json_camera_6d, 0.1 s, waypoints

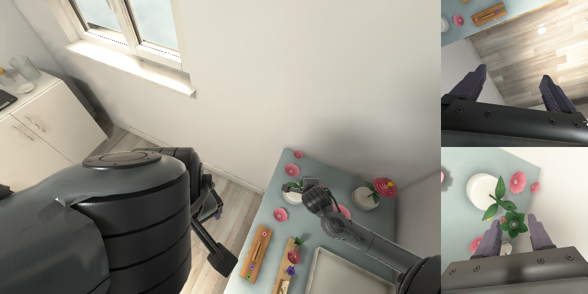R 354 154 803, 28 -5 96, -5 -100 -3, 47. L -56 151 372, 0 56 83, -85 44 -30, 94. Base. Camera 1756, 0 -56 -83
{"right": {"position": [0.354, 0.154, 0.803], "rotation": [-0.959, 0.041, 0.281, -0.053, -0.998, -0.034], "gripper": 0.047}, "left": {"position": [-0.056, 0.151, 0.372], "rotation": [0.533, 0.703, -0.472, -0.846, 0.442, -0.296], "gripper": 0.094}, "base": [0.000, 0.000, 0.000]}

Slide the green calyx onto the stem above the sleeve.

{"right": {"position": [0.357, 0.149, 0.801], "rotation": [-0.975, -0.066, 0.212, 0.068, -0.998, 0.001], "gripper": 0.045}, "left": {"position": [-0.056, 0.152, 0.372], "rotation": [0.532, 0.703, -0.471, -0.846, 0.442, -0.297], "gripper": 0.094}, "base": [0.000, 0.000, 0.000]}
